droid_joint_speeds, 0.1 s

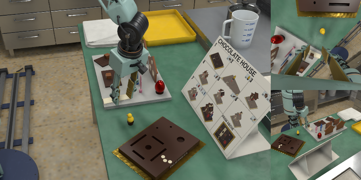R joints 23 43 106 13 41 32, 696 -228 90, -9 19 -98, -90 -43 0, 59. Torso joints 149. Camera 512 -1253 909, 18 78 -61, 97 -23 0

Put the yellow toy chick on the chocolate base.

[0.01, -0.04, 0.02, -0.16, -0.12, -0.33, 0.67, 0.000]
